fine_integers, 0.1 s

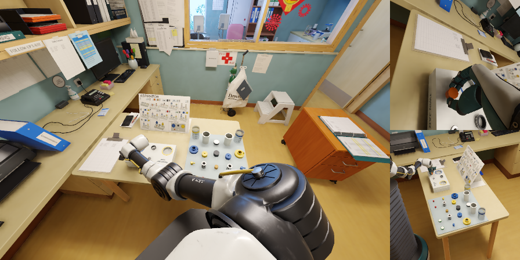R 651 -103 851, 0 0 -100, 98 19 0, 20, tips 15 29 124, 24 63 125, 7 63 125, -10 42 56, -22 42 51. Base. Head -43 45. Camera 52 -58 1561, 52 -48 -71, -68 -73 0
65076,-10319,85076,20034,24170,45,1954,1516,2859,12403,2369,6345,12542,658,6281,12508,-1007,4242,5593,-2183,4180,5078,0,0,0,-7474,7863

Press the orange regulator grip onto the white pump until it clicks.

65105,-10336,84694,20031,24173,39,377,1965,6159,11003,2119,4595,11842,558,4631,11708,-1019,4265,5565,-2115,4102,5130,-4,3,3,-7468,7864
